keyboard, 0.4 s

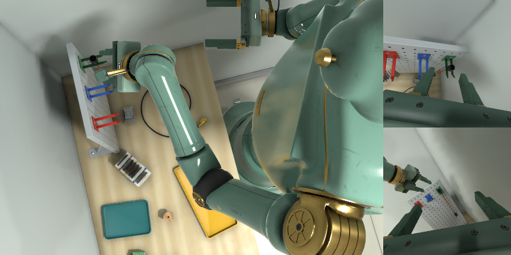R 51 1103 413, -100 7 2, 4 29 95, 110. L -201 1097 301, -63 75 21, 2 -26 96, 51. Camera 2311, 0 99 14, 100 0 0

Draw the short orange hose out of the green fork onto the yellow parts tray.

R> d7 f6 L> a16 f19 w31 k12 e3 l9 x2
